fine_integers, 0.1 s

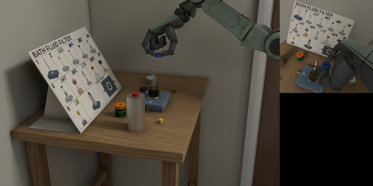R 616 -204 179, 11 33 -94, 95 -31 0, 12, tips 22 34 129, 24 77 131, 8 54 76, -13 52 67. Base. Camera 659 1023 522, 2 -93 -37, -100 -1 -2
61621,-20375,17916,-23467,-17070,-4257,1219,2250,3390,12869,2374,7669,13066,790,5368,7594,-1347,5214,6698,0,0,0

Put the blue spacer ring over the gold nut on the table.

59701,-23254,14378,-23587,-16922,-4284,0,2262,4000,12526,2485,6706,12660,788,5377,7614,-1345,5218,6689,11,0,2
